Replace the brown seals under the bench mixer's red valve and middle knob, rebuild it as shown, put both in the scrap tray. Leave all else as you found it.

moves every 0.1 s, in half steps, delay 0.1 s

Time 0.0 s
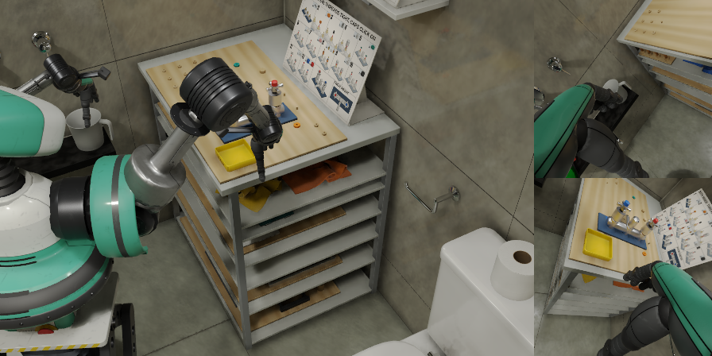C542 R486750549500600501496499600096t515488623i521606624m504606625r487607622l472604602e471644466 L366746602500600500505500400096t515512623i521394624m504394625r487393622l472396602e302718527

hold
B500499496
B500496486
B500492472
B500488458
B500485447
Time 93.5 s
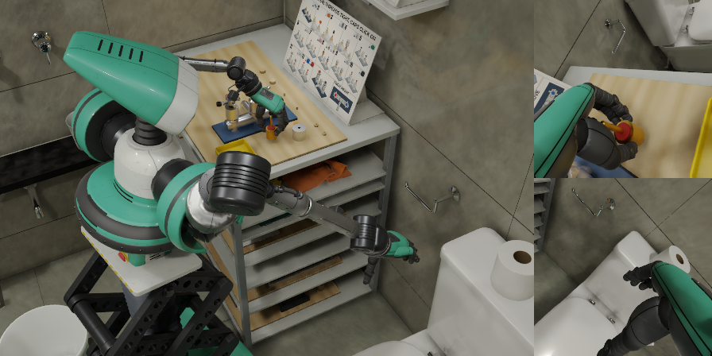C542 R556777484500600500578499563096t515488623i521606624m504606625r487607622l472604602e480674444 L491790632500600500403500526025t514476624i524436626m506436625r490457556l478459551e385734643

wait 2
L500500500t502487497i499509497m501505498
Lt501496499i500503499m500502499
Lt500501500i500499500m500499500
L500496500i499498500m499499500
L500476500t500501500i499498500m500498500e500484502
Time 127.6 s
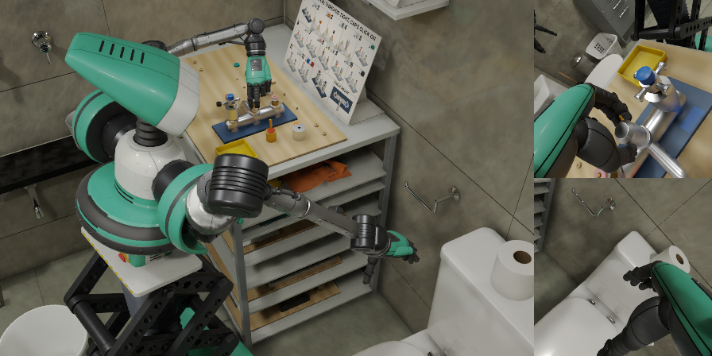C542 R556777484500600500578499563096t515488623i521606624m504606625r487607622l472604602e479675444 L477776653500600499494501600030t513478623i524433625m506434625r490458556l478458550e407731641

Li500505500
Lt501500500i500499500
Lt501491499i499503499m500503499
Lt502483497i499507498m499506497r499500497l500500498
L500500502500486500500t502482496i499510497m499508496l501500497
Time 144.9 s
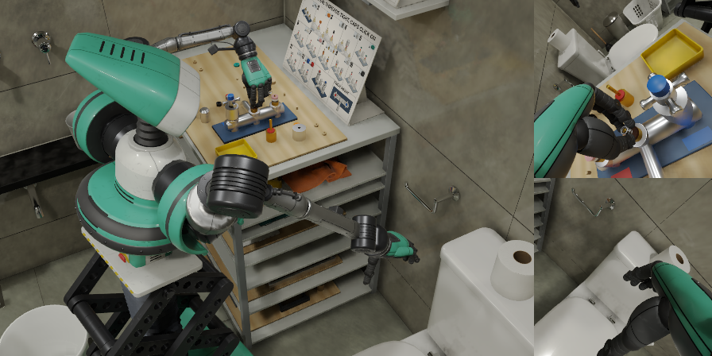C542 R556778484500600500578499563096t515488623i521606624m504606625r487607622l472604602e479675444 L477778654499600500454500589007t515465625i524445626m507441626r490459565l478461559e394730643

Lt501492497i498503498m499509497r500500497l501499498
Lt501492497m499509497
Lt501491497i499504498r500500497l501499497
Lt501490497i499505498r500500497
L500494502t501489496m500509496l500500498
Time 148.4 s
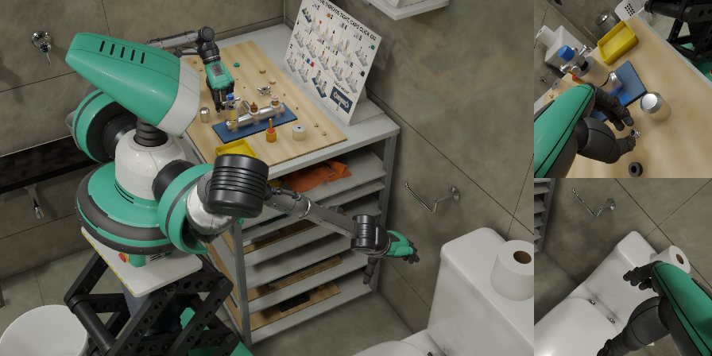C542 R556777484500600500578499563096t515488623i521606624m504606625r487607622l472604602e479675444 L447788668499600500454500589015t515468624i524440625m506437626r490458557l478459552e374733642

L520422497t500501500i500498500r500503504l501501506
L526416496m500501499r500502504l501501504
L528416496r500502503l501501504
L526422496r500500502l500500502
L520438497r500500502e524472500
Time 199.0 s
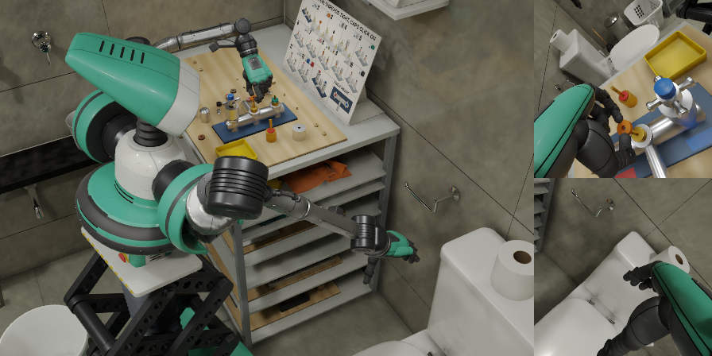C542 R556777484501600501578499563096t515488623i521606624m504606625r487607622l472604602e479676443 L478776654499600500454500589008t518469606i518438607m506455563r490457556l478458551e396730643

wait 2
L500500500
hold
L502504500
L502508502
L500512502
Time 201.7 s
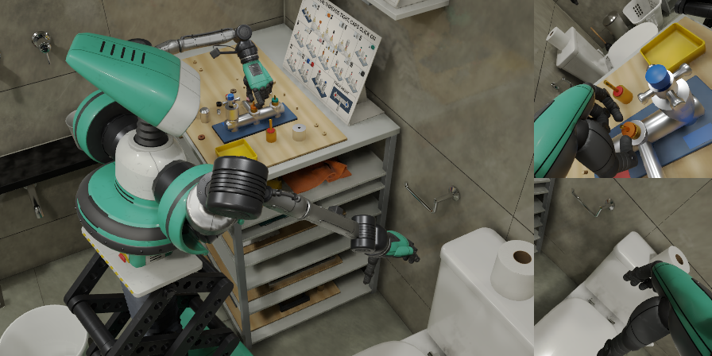C542 R556777484501600501578499563096t515488623i521606624m504606625r487607622l472604602e479676443 L478781654499600500454500589013t518473606i518434608m506455563r490457556l478458551e396731643

L497468518500492500500m500500506r500503504l501502506
L495472540500484500500t500501500m500500506r500501505l500501504
L490492559500478500500m500500505r500500504l500500502
L486516571500472500500m500500504r500500504l500500502
L487538575500470500500r500500502
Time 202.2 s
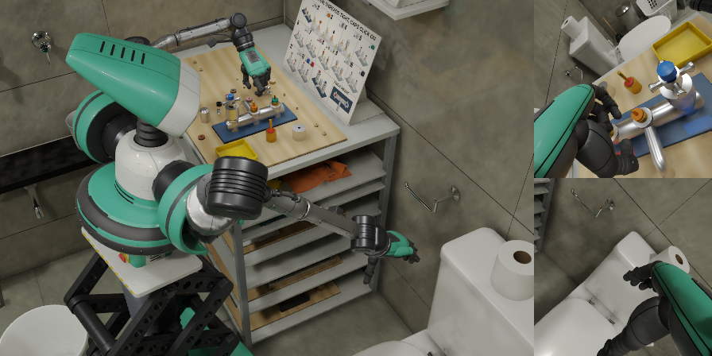C542 R556777484501600501578499563096t515488623i521606624m504606625r487607622l472604602e479676443 L476776664499600500443500582018t517476606i517430607m506456572r490459563l478460556e396729643

L489548573502472500500r500500502e510512499
L488554565502474500500m500500501l501500501e512514499
L490550559502476500500e516518499
L493542549502480500500
L496530534502486500500l500501501
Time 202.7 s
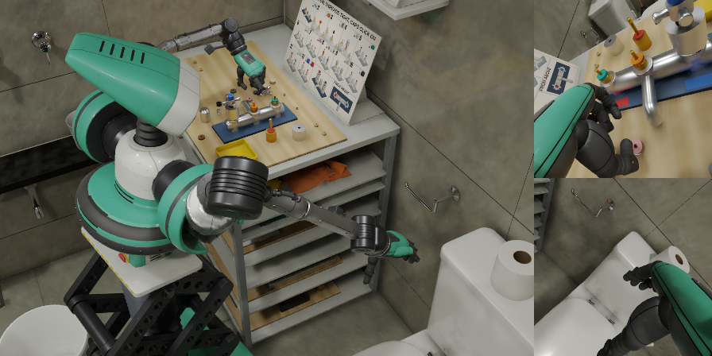C542 R556778484501600501578499563096t515488623i521606624m504606625r487607622l472604602e479676443 L473789682499600499424500565018t517476606i517430607m506456574r490459565l479460559e399734643

L497514516
L498504504
hold
hold
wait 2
L498522498
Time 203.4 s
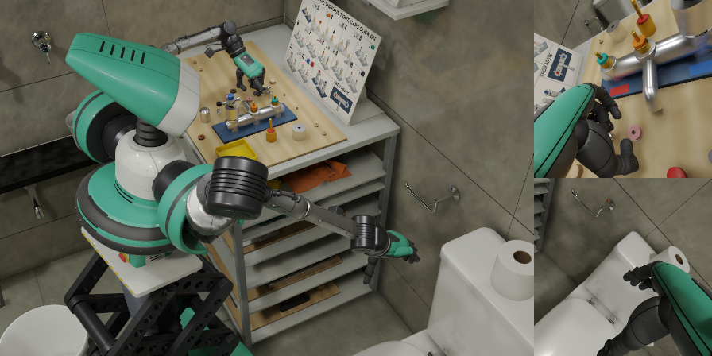C542 R556777484501600501578499563096t515488623i521606624m504606625r487607622l472604602e479676443 L473792685499600500421499562018t517476606i517430607m506456574r490459566l478461559e401736643

L496542498
L496542498
L500530500
L500514500
hold
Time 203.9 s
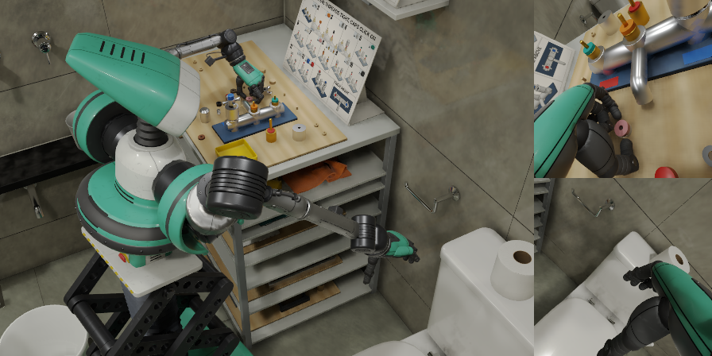C542 R556777484501600501578499563096t515488623i521606624m504606625r487607622l472604602e479676443 L472800685499600500421499562018t517476606i517430607m506456574r490459566l478461559e401739642

hold
Li500500501
Lt500497500i500502501
L500500500t501495500i501504501
L498498500i501504501
L498498500500498500500i500505500
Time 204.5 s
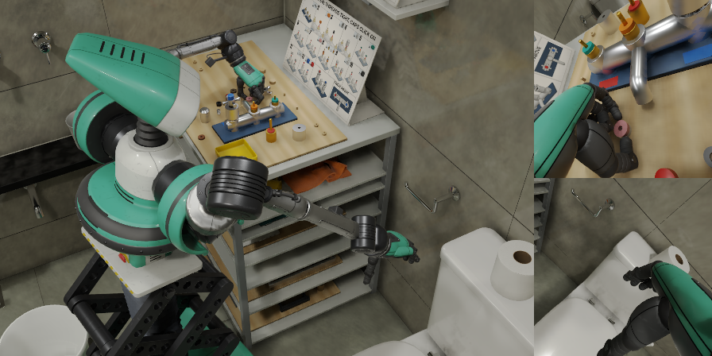C542 R556778484501600501578499563096t515488623i521606624m504606625r487607622l472604602e479676443 L472800685499600500421499562013t517473606i518433608m506456574r490459566l478461559e401739642

Lt500498500i500505500
Li500505500
Lt500498500i501505500
Lt500500499i500502499
Lt500495498i501505497m500500498r500500498l501500498
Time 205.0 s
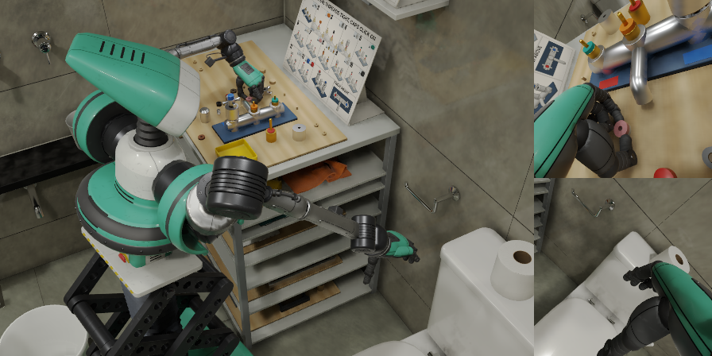C542 R556777484501600501578499563096t515488623i521606624m504606625r487607622l472604602e479676443 L472800685499600500421500561009t518471607i518438609m506456574r490459566l478461559e400739643

Lt501491496i502508495m500500497r500500497
L500498500t501490496i502509495m500500497r500500497l501499497
L500492500t501489496i502511495m500500497r500500497
L502482500t501489495m500500497r500500497l501500498
L506462494m500500497r500500497l500500498
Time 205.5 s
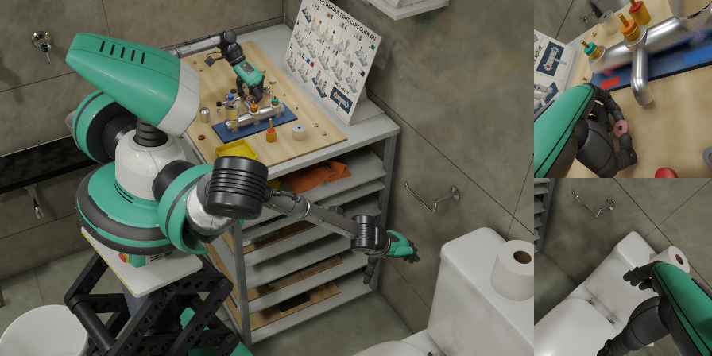C542 R556777484501600501578499563096t515488623i521606624m504606625r487607622l472604602e479676443 L472799685499600500421500561007t518469607i519439608m506456570r490459562l479460556e400739643

L511444485m500500497r500500497l500500498
L524432474e494466502
L539430459i501512493m500500497r500499497l500499498e502464502
L549432451e508468499
L551440447m500500497l500499498
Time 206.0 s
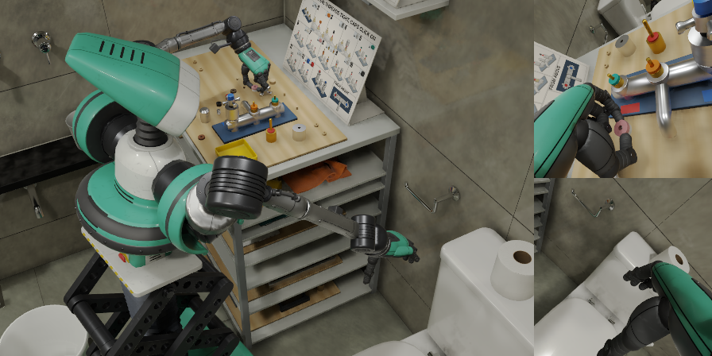C542 R556777484501600501578499563096t515488623i521606624m504606625r487607622l472604602e479676443 L479783678500600500421499561007t518469607i518438608m506456565r490459558l479460553e399732643

L556452442
L558468440m500499498r499499499l500499499
L549494451
L534516466
L517518483
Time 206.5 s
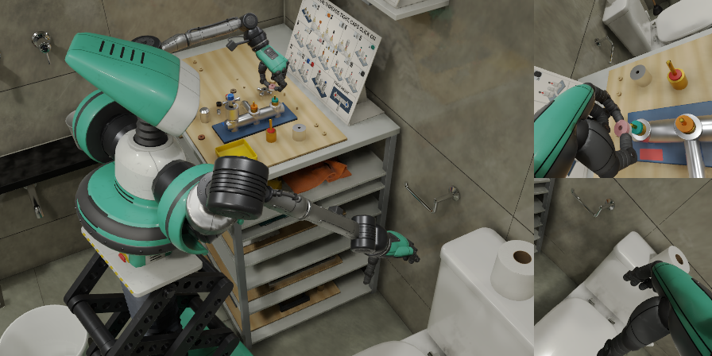C542 R557778484501600501578499563096t515488623i521606624m504606625r487607622l472604602e479676443 L493775664499600500421499561008t519469607i518438608m506455562r490458556l478458551e403728642

L504510496
hold
L498500500
hold
hold
hold
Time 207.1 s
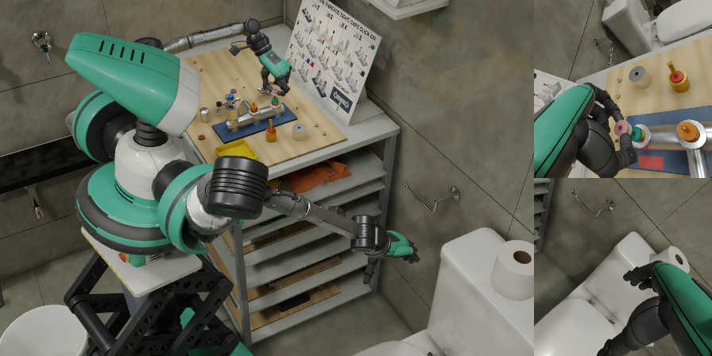C542 R556777484501600501578499563096t515488623i521606624m504606625r487607622l472604602e479676443 L494777662500600500421500561008t519469607i518438608m506455562r490458556l478458551e404729642

L498504500
L498508500
L498510500e498494500
L500510500e500496500
L500510500
L500512500
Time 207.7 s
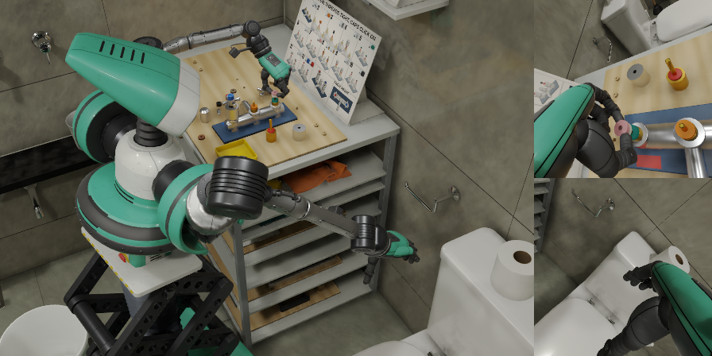C542 R556777484501600501578499563096t515488623i521606624m504606625r487607622l472604602e479676443 L494779663500600500421500561008t519469607i518438608m506455562r490458556l478458551e404729642

L500514500
L500510500
L500508500
L500506500
hold
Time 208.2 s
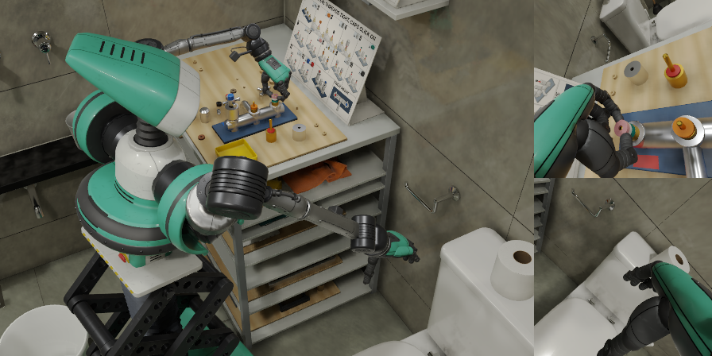C542 R556777484501600501578499563096t515488623i521606624m504606625r487607622l472604602e479676443 L494782662500600500421500561008t519469607i518438608m506455562r490458556l478458551e404731642

hold
Lt499491495i502511494r500499500
Lt499496498i501505498
Lt500501500i500500501r500501500
L500496500i500499500r500501500
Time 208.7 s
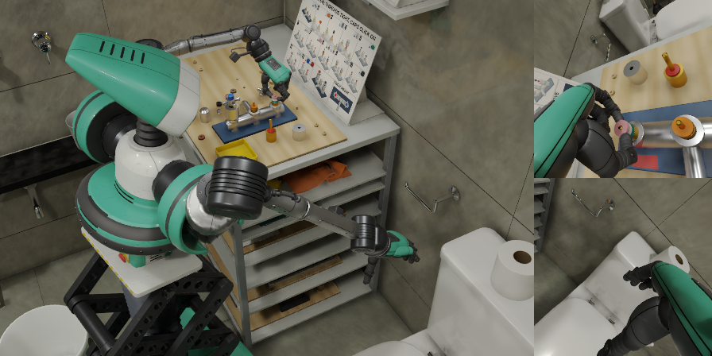C542 R556777484501600501578499563096t515488623i521606624m504606625r487607622l472604602e479676443 L494782662500600500421500561008t519469607i518438608m506455562r490457556l478458551e404731642

L500482500t500502500i500498500
L496466500t500503500i500498499
L482454501t500504500i500496499
L468454504t499505500i499494500m500501505r500500503l501502502
L460468505t498503500i499495500m500502507r500501503l501503503
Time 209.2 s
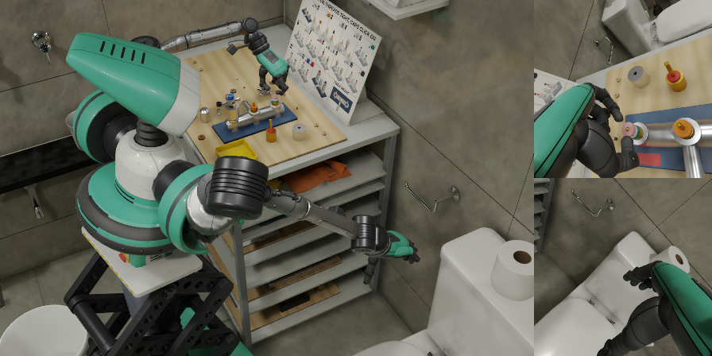C542 R557778484501600501578499563096t515488623i521606624m504606625r487607622l472604602e479676443 L492775663500600500421499561015t519474607i518434608m506455563r490458556l478458551e402729642

L462482504m500501508r500501507l500502506
L478494501m500500506
Lm500500504r500500504l501500503
L500500500m500500503r500500502l501500502
Lr500500502
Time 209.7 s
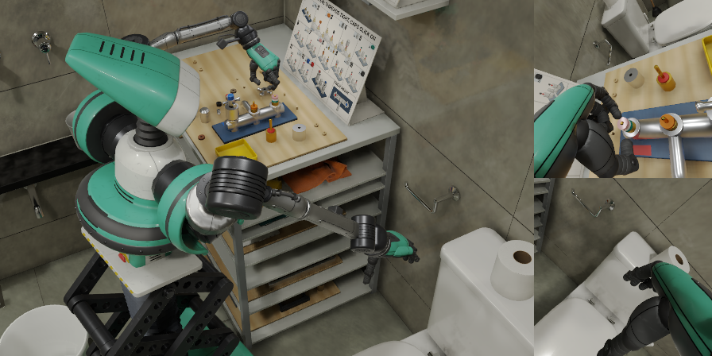C542 R556777484501600501578499563096t515488623i521606624m504606625r487607622l472604602e479676443 L486772663500600500421500561018t517476607i517430608m506457573r490460564l479461558e395727643

Ll500500501
Lt501502503i500497505m500500504l500500501
Lt501511513i501486514m499495522
Lt500524517i503473516m498475542
Lt498531511i504473509m500451542
Lt499522503i506482501m501450526
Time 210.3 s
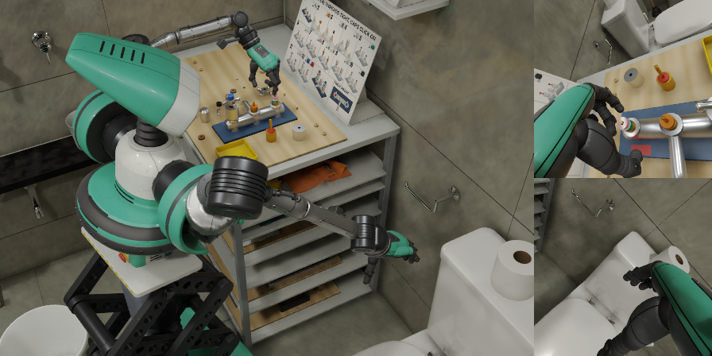C542 R556777484501600501578499563096t515488623i521606624m504606625r487607622l472604602e479676443 L486772664500600500421500561055t518494623i518407625m504442610r490460566l479461559e395727643

Lt498512499i505492499m502465507
Lm501482500
Li501499500
L494498500500502500500t500497501i500505501m500504500
L472486502500510500500t500492501i500511501m500512500
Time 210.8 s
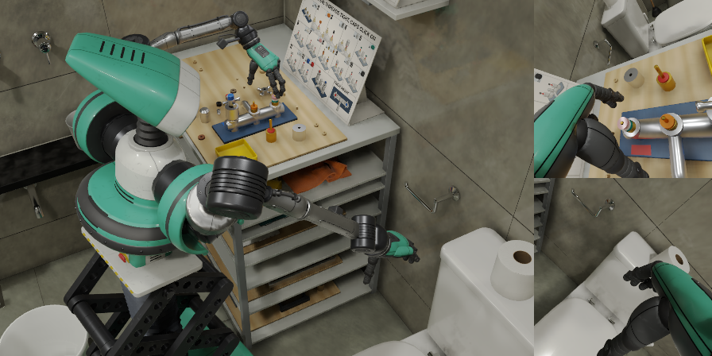C542 R556777484501600501578499563096t515488623i521606624m504606625r487607622l472604602e479676443 L486772664500600500421499561096t515512623i524394624m506395625r490460566l479461559e395727643

L444472506500518500500t500486501i500512501m500512500e470488502
L422462509500524500500t500487500i500512500m500512500e458486501
L410460510500530500500t500489500i500511500m500512500e454490499
L403468512498532500500t500488500i500511500m500512500e452498497
L405486512498532502500t500487500i500511500m500512500e454500495
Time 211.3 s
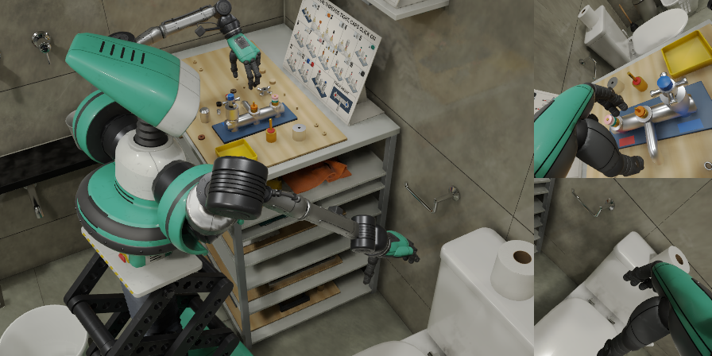C542 R556777484501600501578499563096t515488623i521606624m504606625r487607622l472604602e479676443 L467764666500600501435500576064t515494624i524414626m506415625r490460566l479461559e386725643

L422528509498526502500t500489500i500511500m500512500
L444568506498518502500t500490500i500512500m500512500
L458590505500514502500t500491500i500512500m500510500
L466590504500512502500t500490500i500506500m500505500
L474574502500508500500t500500499
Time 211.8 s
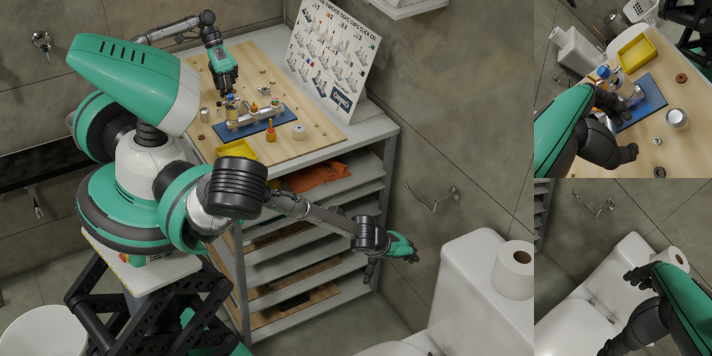C542 R556777484501600501578499563096t515488623i521606624m504606625r487607622l472604602e479676443 L450777668500600500451500587029t515477625i524433626m506434625r490460566l479461559e376729643

L482550501500504500500t500495499i499505499m500505499l500500499
L490524501500502500500t500498500i500502500m500502500l501500500
L498508500i500501500
Lt500498500i500502500m500501500
Li500499500m500499500
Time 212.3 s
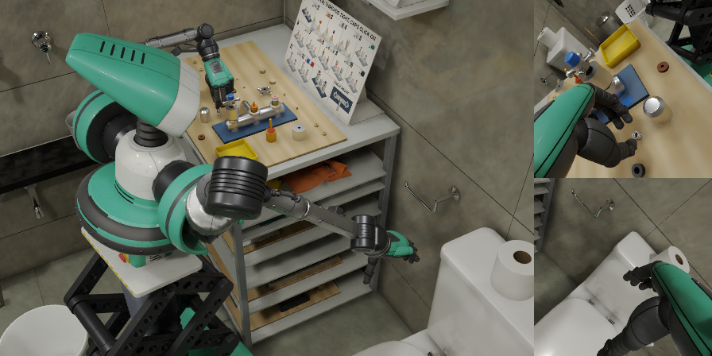C542 R556777484501600501578499563096t515488623i521606624m504606625r487607622l472604602e479676443 L447787668500600500454500589021t515472624i524436625m506437625r490460566l479461559e374733642

L500498500t500499500i500499500
Li500499500
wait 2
L500522502
L500544502e510504503
L500544502
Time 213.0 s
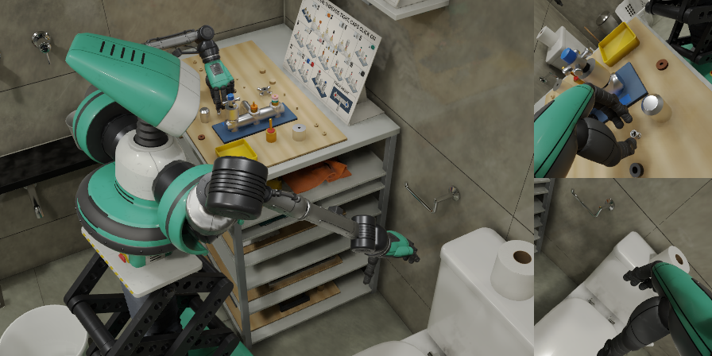C542 R556777484501600501578499563096t515488623i521606624m504606625r487607622l472604602e479676443 L447790668500600500454500589020t515471624i524436625m506436625r490460566l479461559e374734642

L500528502
L498516500
hold
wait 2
L498502500t500495500i500505500m500505500
L500498500
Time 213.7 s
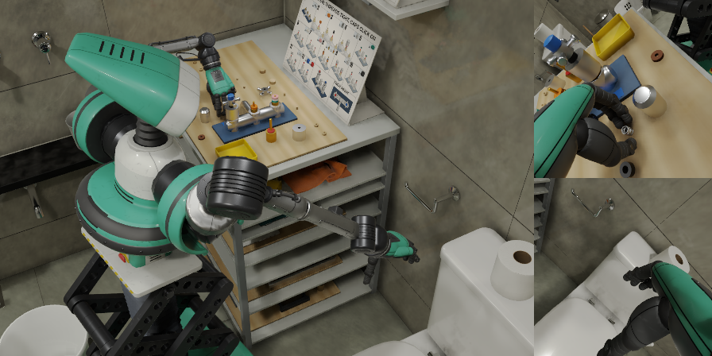C542 R556777484501600501578499563096t515488623i521606624m504606625r487607622l472604602e479676443 L447795668500600500454500589020t515471624i524436625m506436625r490460566l479461559e375734642

Lt500495500i500506500m500505500
Lt500496500i500506500m500505500
Lt500496500i500505500m500505500
Lt500495500i500506500m500505500
Lt500499500i500502500m500501500
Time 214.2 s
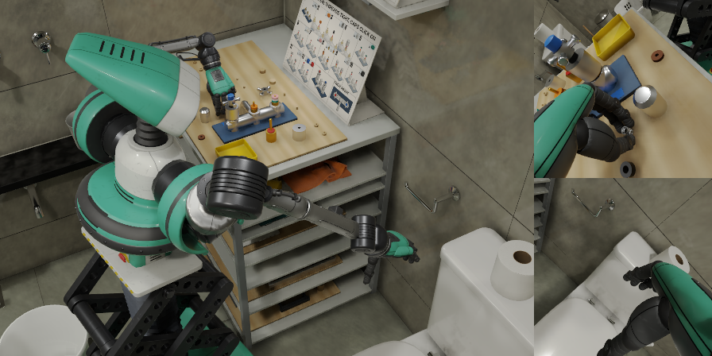C542 R556777484501600501578499563096t515488623i521606624m504606625r487607622l472604602e479676443 L447795668500600500454500589007t515465625i524444626m506444626r490460566l479461559e375734642

Lt500495498i499503498m500502498
Lt501490496i499504497m500504497r500500497l500500498
Lt501488496i499505498l500500497
L498492500m500505498r500500497
L500480500r500500497l501499497
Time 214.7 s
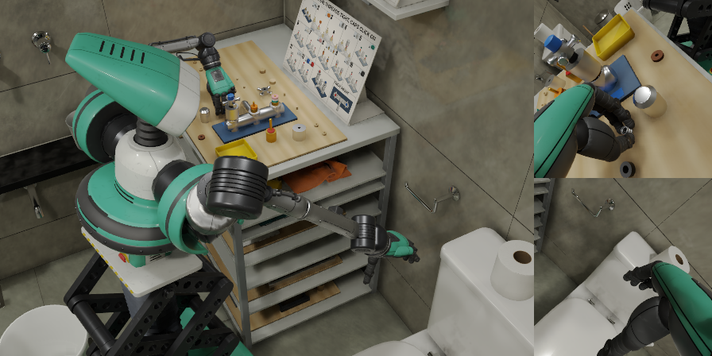C542 R556777484501600501578499563096t515488623i521606624m504606625r487607622l472604602e479676443 L447795668500600500454500589004t515463624i524445625m506445625r490460563l479461557e375734642

L504456498i498506498
L510434495r500500497l500499498
L517412491l500500498
L525402486r500499497l500500498
L535402482e526470504
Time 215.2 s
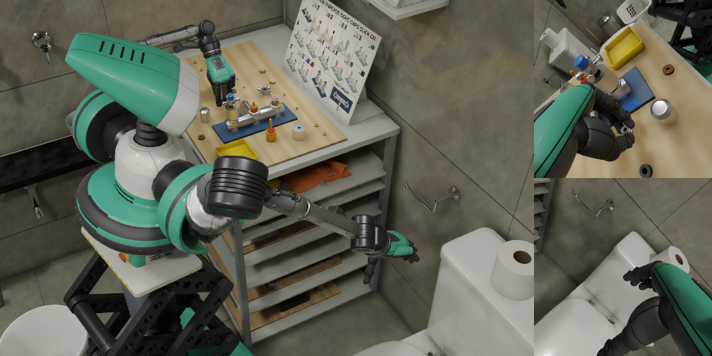C542 R556777484501600501578499563096t515488623i521606624m504606625r487607622l472604602e479676443 L449781667500600500454500589004t515463624i524445626m507445625r490460559l479460554e375731642

L547410477e536466504
L564428470r500499498l500499499
L578454461
L584498459
L578536463
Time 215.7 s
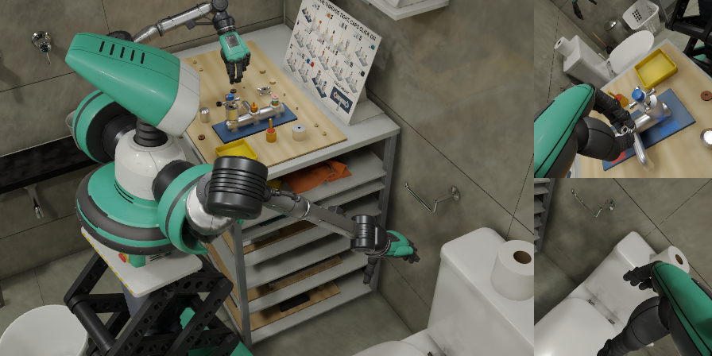C542 R556777484501600501578499563096t515488623i521606624m504606625r487607622l472604602e479676443 L464760660500600500454500589004t515463624i524445626m507445625r490458556l478459552e386724643

L554556474
L531558484e518512501
L512538493
L502514498
L500504500
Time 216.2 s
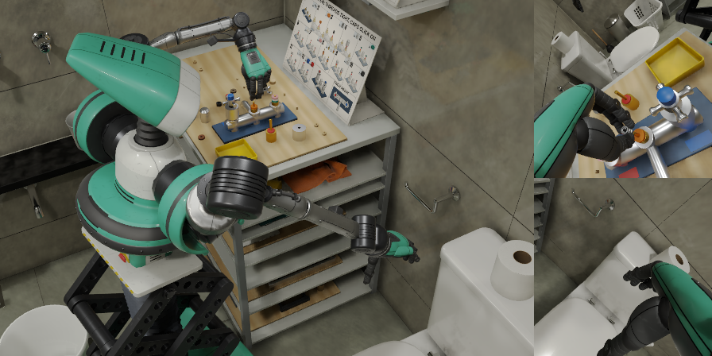C542 R556777484501600501578499563096t515488623i521606624m504606625r487607622l472604602e479676443 L477771654499600500454500589004t515463624i524445626m507445625r490458556l478459551e395727643

L500502500
hold
hold
hold
L498504500
L498508500
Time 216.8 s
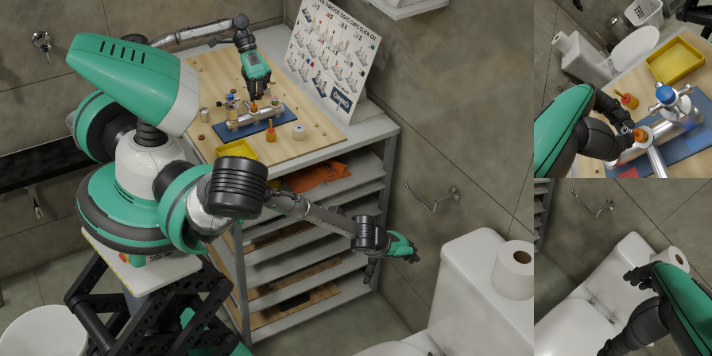C542 R556777484501600501578499563096t515488623i521606624m504606625r487607622l472604602e479676443 L477772654500600500454500589004t515463624i524445626m507445625r490458556l478459551e394727643

L498510500
L500512500
L500512500
L500510500
L500510500
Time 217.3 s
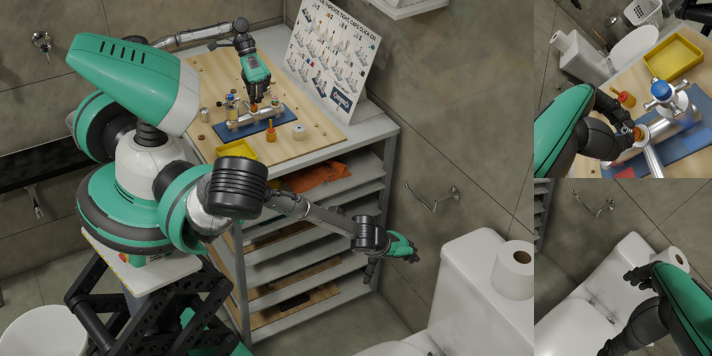C542 R556777484501600501578499563096t515488623i521606624m504606625r487607622l472604602e479676443 L477775654500600500454500589004t515463624i524445626m507445625r490458556l478459551e394728643

L500510500
L500510500
L500508498
hold
L498500500
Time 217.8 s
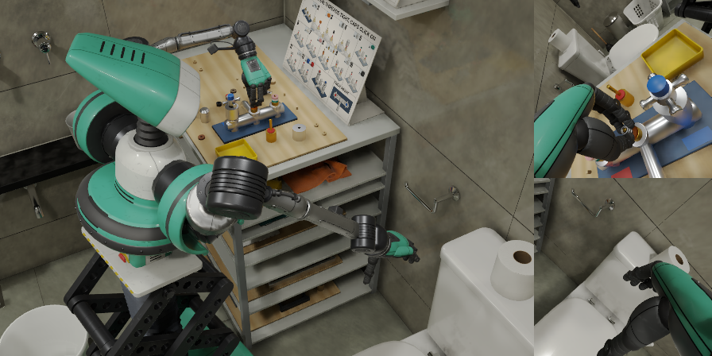C542 R556777484501600501578499563096t515488623i521606624m504606625r487607622l472604602e479676443 L477778654500600500454500589004t515463624i524445626m507445625r490458556l478459551e394729643

hold
hold
Lt501495499i499503499m499503499
Lt500501500i500501500m500501500
Li500499500m500499500
L500496500t500501500i500498500m501498500
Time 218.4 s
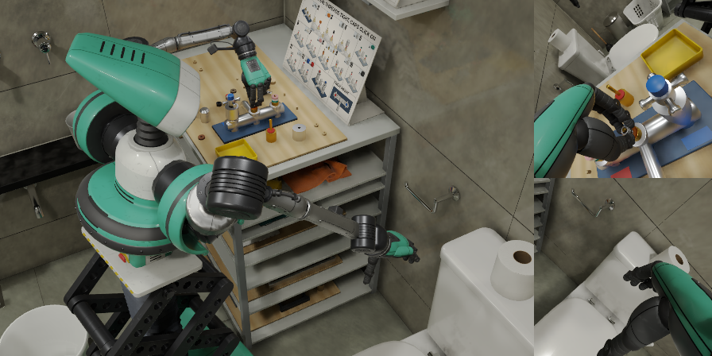C542 R556777484501600501578499563096t515488623i521606624m504606625r487607622l472604602e479676443 L477778654500600500454500589006t515465624i524445626m506444625r490458556l478459551e394730643

L500480500t500501500i500497500m500497500
L498458500t500502500i500497500m500497500
L490436501t500508500i500490500m500491500r500501504l500501502
L476424504t500513500i500486500m500487500l500502505e486470499
L448430507t500512500i500488500m500488500r500503504
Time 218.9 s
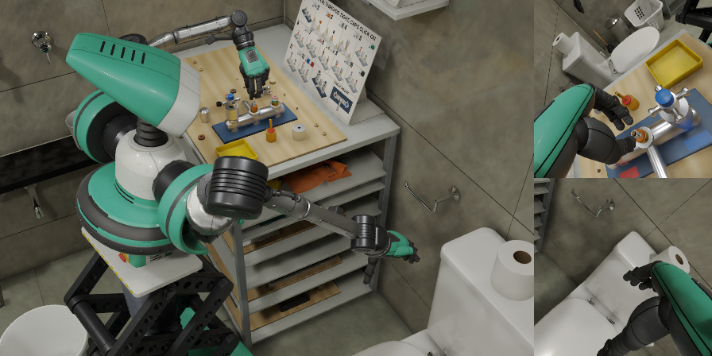C542 R557777484501600501578499563096t515488623i521606624m504606625r487607622l472604602e479676443 L475767654500600500454500589019t515470624i524436626m507436625r490459558l478460553e393727643

L422444509t500507500r500501505
L403470512l501500502
L395494515r500499503
L401522514l501500502
L413546512r500500502l500500502
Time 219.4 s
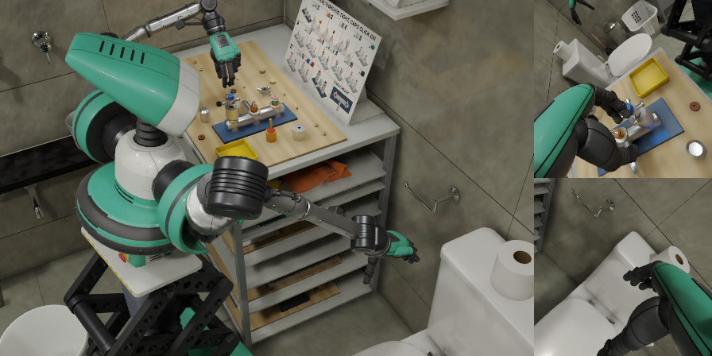C542 R556777484501600501578499563096t515488623i521606624m504606625r487607622l472604602e479676443 L452758657500600501454500589038t515480624i524427626m507427625r491460564l479461558e376725642

L434574508
L454588507
L470578506
L482556503
L490530501
